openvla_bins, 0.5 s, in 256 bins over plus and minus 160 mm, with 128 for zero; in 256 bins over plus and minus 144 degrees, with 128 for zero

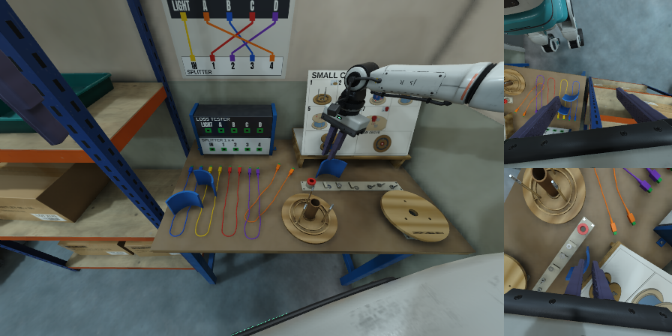R 280 -51 615, 0 71 71, -48 -62 62, 18. L -307 -30 190, 0 69 72, -96 20 -19, 128. Base. Camera 519, 0 -69 -72

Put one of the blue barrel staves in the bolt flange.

129 131 133 128 128 128 36 128 128 128 128 128 128 255 128 128 128
